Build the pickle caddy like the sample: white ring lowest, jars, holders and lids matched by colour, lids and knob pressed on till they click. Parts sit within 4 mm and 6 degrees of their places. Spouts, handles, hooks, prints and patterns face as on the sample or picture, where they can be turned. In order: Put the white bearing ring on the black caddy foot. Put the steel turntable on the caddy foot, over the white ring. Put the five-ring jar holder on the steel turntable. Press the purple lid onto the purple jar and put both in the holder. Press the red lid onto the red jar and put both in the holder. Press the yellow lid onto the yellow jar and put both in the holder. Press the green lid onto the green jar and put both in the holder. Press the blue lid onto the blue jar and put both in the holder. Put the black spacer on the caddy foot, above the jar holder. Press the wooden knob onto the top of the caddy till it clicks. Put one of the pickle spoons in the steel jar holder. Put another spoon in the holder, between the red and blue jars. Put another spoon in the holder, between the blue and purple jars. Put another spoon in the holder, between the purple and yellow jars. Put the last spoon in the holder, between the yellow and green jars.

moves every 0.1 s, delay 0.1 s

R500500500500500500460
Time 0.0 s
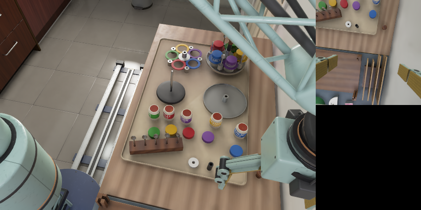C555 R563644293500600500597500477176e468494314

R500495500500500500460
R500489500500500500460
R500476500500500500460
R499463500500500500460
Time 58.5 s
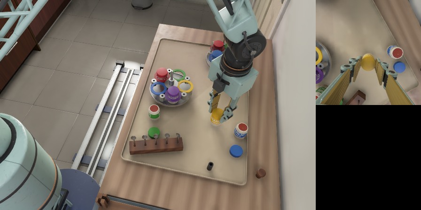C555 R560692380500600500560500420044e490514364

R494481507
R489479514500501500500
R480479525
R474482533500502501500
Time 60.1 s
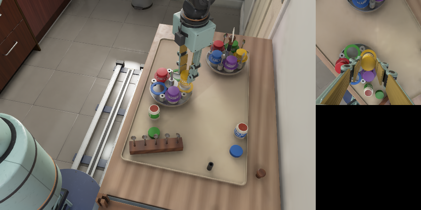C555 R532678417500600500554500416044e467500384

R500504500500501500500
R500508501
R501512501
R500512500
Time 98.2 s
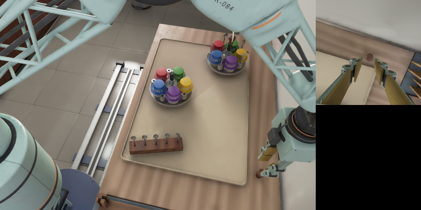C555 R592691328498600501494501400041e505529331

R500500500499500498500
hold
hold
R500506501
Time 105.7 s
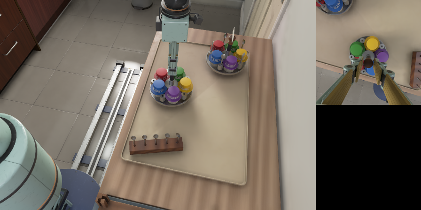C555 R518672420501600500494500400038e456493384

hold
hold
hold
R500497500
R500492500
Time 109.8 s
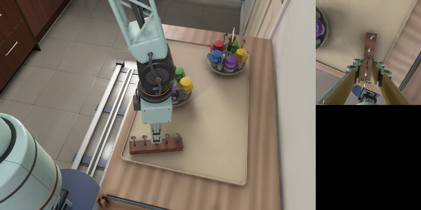C555 R502688355500600500508500400019e465491349

hold
hold
hold
hold
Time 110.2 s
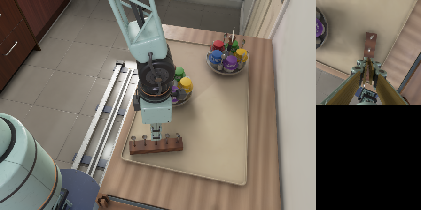C555 R502688355500600500508500400004e465491349

R500494500
R500487500
R500474500
R499466502
R496465512
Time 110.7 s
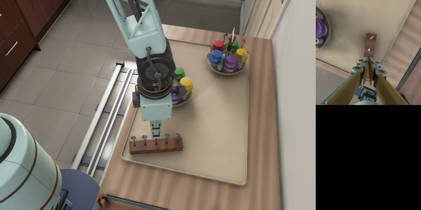C555 R502682355500600500508500400004e460487348

R494471523
R492477537
R492481546
R494486552501499501500
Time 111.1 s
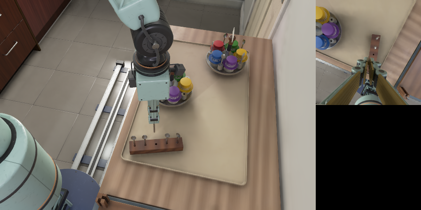C555 R500669363501600499508499400004e446480352

R497489554
R500491555
R502493554503499501500
R505494554
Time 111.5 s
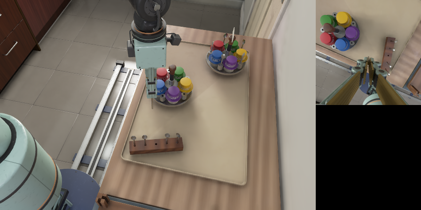C555 R499664385500600498509497400004e441479364

R508495554
R511496554
R514498553502499500500
R517500552
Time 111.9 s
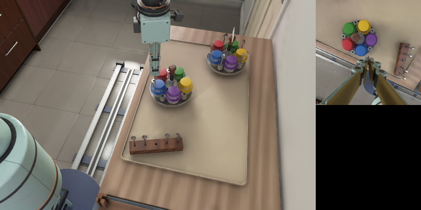C555 R502661407500600498509498400004e441481374

R519502551
R522506549
R523511545
R519518533
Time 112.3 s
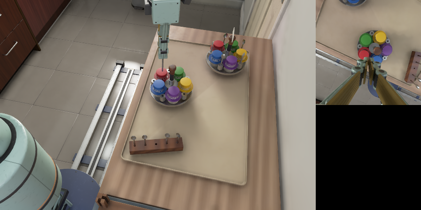C555 R510661429499600498510498401004e446488386

R513523521
R507522510
R503517502
R501510499
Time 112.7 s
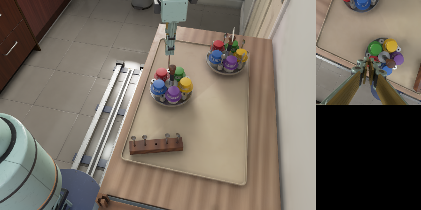C555 R515669439499600499510499401004e453495394

hold
hold
hold
R500505500
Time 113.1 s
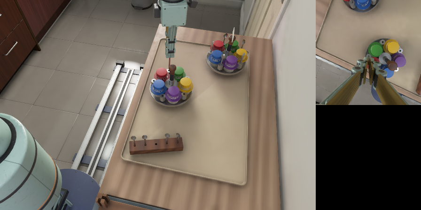C555 R516671439500600500510500401004e454496394

R500511500
R500518500
R500521500
R500519500
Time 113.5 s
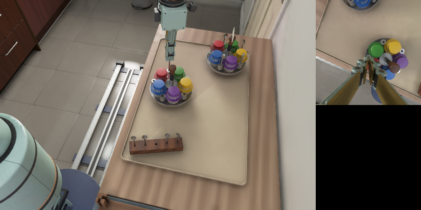C555 R516677439500600500510500401004e457498396

R500514500
R500508500
R500503500
hold
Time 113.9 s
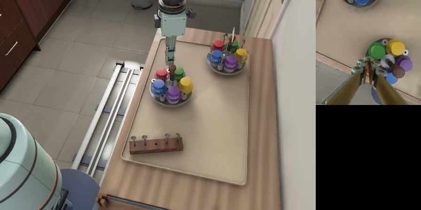C555 R516682439500600500510500401004e460502398

hold
R500500500500499500513
R500500500
R500500500500500500500
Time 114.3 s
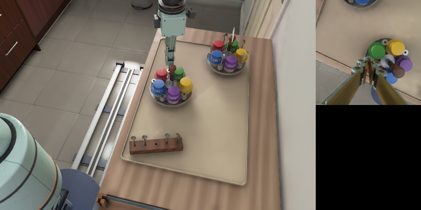C555 R516682439500600500511500401004e460501398

hold
hold
hold
hold
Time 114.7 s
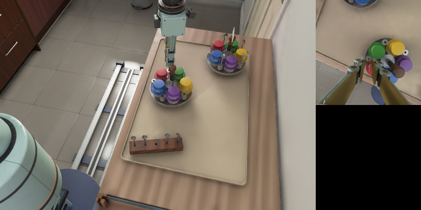C555 R516682439500600500511500401019e460501398

R500495500
R500487500
R500475499
R500465498500500500507
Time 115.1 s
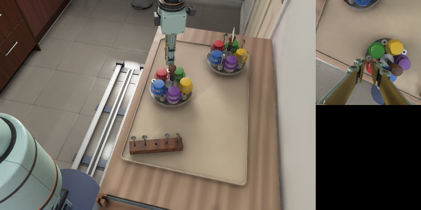C555 R516678439500600500511500401019e458500397

R497463489
R494469478
R490480463
R487488453500501501500
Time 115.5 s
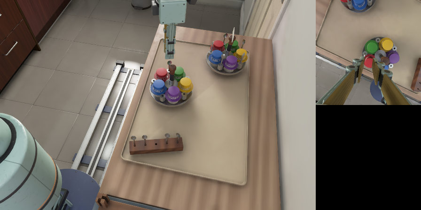C555 R514664432501600500511500401026e450492390

R485496446
R485500445499501501500
R485504445498501501500
R486506445498502501500
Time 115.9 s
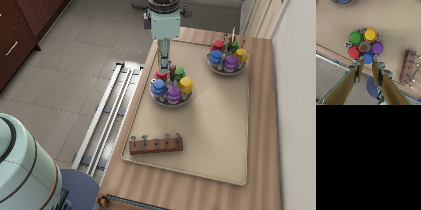C555 R508663410501600502509502400026e445484376

R485508445
R485509446
R485510445498501500500
R485511445
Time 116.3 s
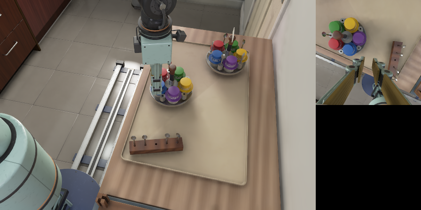C555 R502666387500600502508502400026e444481365

R485512446498501501500
R486514447497501501500
R487517450
R488520456497501500500
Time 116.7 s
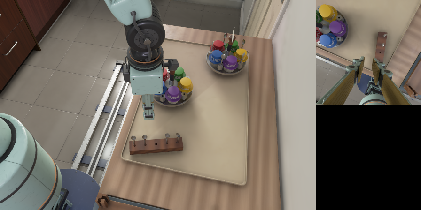C555 R495671365500600502506502400026e446480353

R492519470
R496517484
R498510494
hold
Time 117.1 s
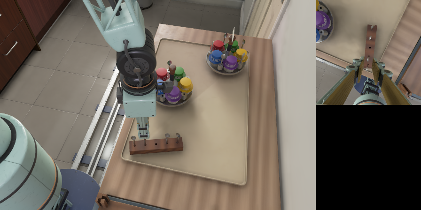C555 R492678354500600501505501400026e452482347

R500501500
hold
hold
hold
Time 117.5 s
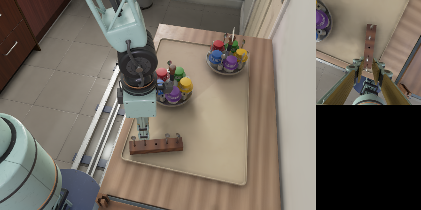C555 R492679354500600500506500400026e453483348

R500505500
R500511500
R500515500
R500516500
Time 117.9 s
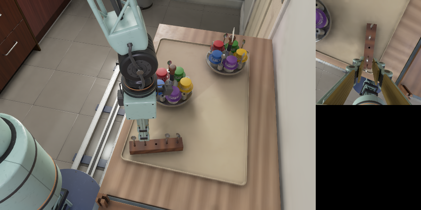C555 R492682354500600500506500400026e456484348

R499515500
R500512500
R500506500
R500502500
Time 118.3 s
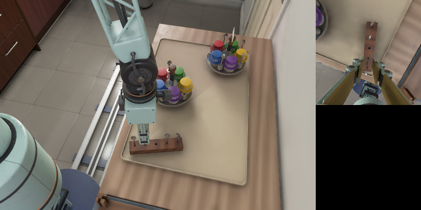C555 R492688354500600500506500400026e462489349

hold
R499499500500500500474
R500500500
hold
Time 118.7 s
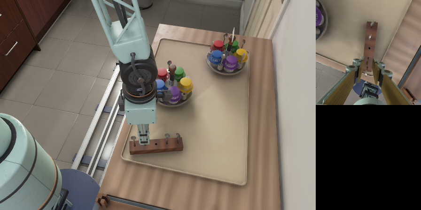C555 R492688354500600500506500400026e462489349

hold
hold
hold
hold
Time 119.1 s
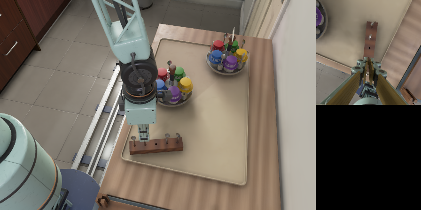C555 R492688354500600500506500400004e463489349

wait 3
R500494500
R500486500
R500476500
R499470502
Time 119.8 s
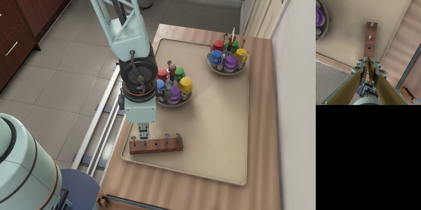C555 R492685354500600500506500400004e460487349

R495471511500498501500
R491477522500494500500
R489484536500486500500
R488488546501479501500
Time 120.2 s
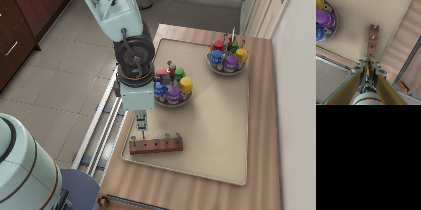C555 R490674358501600499509499400004e446480350

R491492552501472501500
R494494553502467502500
R497496554502465502500
R501497554503465501500
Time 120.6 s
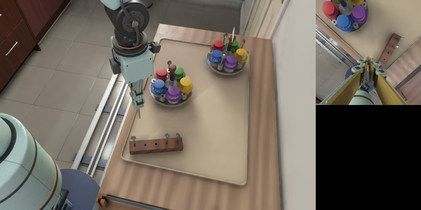C555 R487669378501600497546497411004e439478362

R506498555503465501500
R510498554503465501500
R515500553502466501500
R518502551502469501500
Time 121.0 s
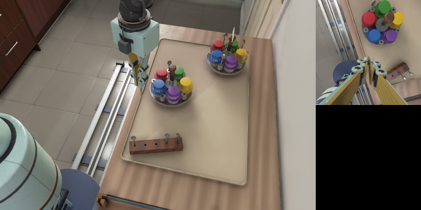C555 R489668401500600498583499445004e439480374

R521505546503477500500
R521507539503485500500
R516508526503492499500
R510509514502497499500
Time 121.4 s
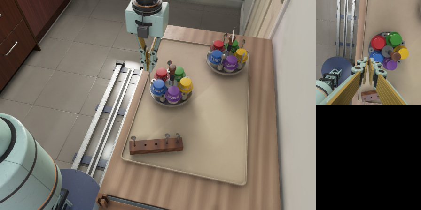C555 R497669420499600498597500477004e444486385

R505506506
hold
hold
hold
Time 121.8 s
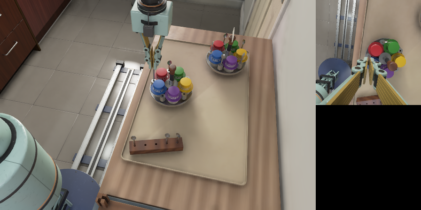C555 R499672424500600500598500479004e446488387

R500505500
R500511500
R500518500
R500520500
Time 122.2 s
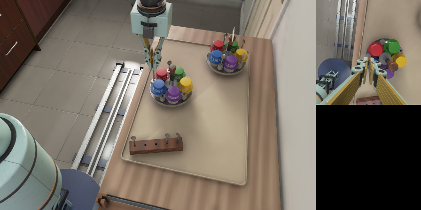C555 R499674424500600500598500479004e448489388

R500518500
R500514500
R500508500
hold
